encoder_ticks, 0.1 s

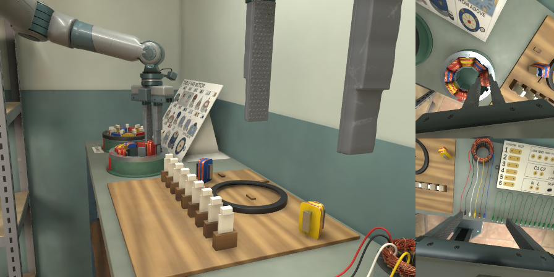R joints 80 51 -78 130 -92 97 -102, 467 -233 286, 0 0 -100, 0 -100 0, 128. L joints 43 72 -59 97 76 -77 60, 510 535 101, 0 -2 -100, 61 -79 2, 24. Torso joints 832. Base. Camera 286 -477 331, 36 91 -21, 93 -37 3
2964,2633,1157,3525,1002,3150,884,128,2542,2866,1371,3154,2908,1174,2735,24,832,0,0,2048

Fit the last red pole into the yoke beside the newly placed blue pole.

2964,2634,1157,3525,1002,3150,884,128,2524,2851,1365,3134,2895,1197,2730,0,832,0,0,2048
